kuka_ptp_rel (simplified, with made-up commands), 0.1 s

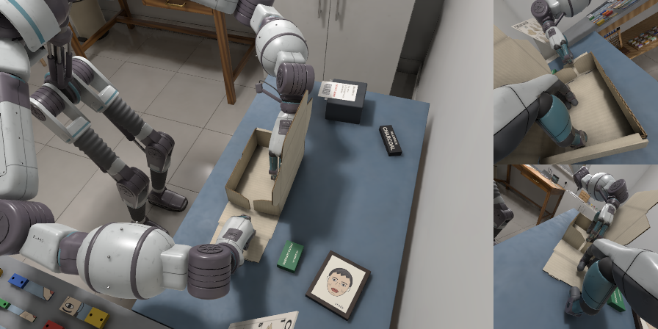R joints 69 50 -38 77 103 -84 -80, 720 -352 9, 0 14 -99, -2 99 14, 25, tips 24 26 133, 25 90 135, 9 54 93. L joints 87 27 -69 90 77 -61 -25, 727 -73 23, 0 0 -100, -19 98 0, 65, tips 21 -14 153, 30 -99 154, 6 -100 154. Torso joints 433. Base. Camera 973 -712 881, -31 55 -78, 91 40 -8

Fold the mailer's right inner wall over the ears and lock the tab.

R: PTP_REL {A1 -0.15, A2 -0.09, A3 -0.03, A4 0.02, A5 -0.10, A6 0.16, A7 -0.03}
R: GRIP(25.1)
L: PTP_REL {A1 -0.01, A2 0.01, A3 0.02, A4 -0.02, A5 0.04, A6 0.01, A7 -0.05}
L: GRIP(66.0)
